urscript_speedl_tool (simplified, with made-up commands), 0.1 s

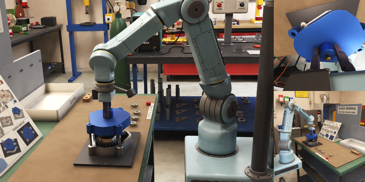R -116 414 1068, -1 100 0, 9 0 100, 36. Base. Camera 563, -1 30 95, 100 3 0

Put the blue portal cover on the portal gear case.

speedl(in_tool([-0.007, 0.000, 0.026, 0.00, 0.00, 0.00]), a=5)
rq_move(255)
set_base([0.000, 0.000, 0.00])
